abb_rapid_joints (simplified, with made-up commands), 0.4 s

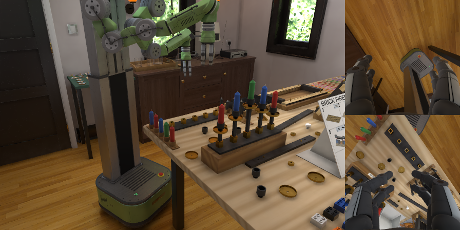R joints -35 23 73 19 116 153 35, 506 99 351, 0 0 -100, -44 90 0, 40, tips 18 -28 146, 18 28 147, -18 28 147, -18 -28 147. L joints 80 -51 74 85 53 -139 107, 128 463 174, 0 0 -100, 70 -71 0, 126, tips 18 74 147, 18 -74 147, -18 -74 147, -18 74 147. Torso joints 783. Base. Camera 1122 -987 599, -56 73 -40, 80 61 -2
T_ROB_R: MoveAbsJ [-35.2,22.8,73.2,18.6,115.6,152.8,34.6], v10, fine, tool0;
T_ROB_R: g_MoveTo 39.9;
T_ROB_R: Set_thumb [18.4,-28.0,146.4];
T_ROB_R: Set_index [18.4,27.9,147.0];
T_ROB_R: Set_middle [-18.4,27.9,147.0];
T_ROB_R: Set_ring [-18.4,-27.9,147.0];
T_ROB_L: MoveAbsJ [79.9,-50.6,74.3,84.5,52.9,-138.6,107.5], v10, fine, tool0;
T_ROB_L: g_MoveTo 126.1;
T_ROB_L: Set_thumb [18.4,74.0,146.6];
T_ROB_L: Set_index [18.4,-74.1,146.5];
T_ROB_L: Set_middle [-18.4,-74.1,146.5];
T_ROB_L: Set_ring [-18.4,74.1,146.5];
Set_torso [783.0];
Set_base [0.0,0.0,0.0];

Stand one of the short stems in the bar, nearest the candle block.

T_ROB_R: MoveAbsJ [-34.8,22.2,74.0,18.6,115.6,152.9,34.2], v150, fine, tool0;
T_ROB_R: g_MoveTo 40.3;
T_ROB_R: Set_index [18.4,28.2,147.0];
T_ROB_R: Set_middle [-18.4,28.2,147.0];
T_ROB_R: Set_ring [-18.4,-28.2,147.0];
T_ROB_L: MoveAbsJ [79.7,-51.4,74.4,85.3,52.9,-138.7,107.6], v400, fine, tool0;
Set_base [37.3,89.8,-8.8];
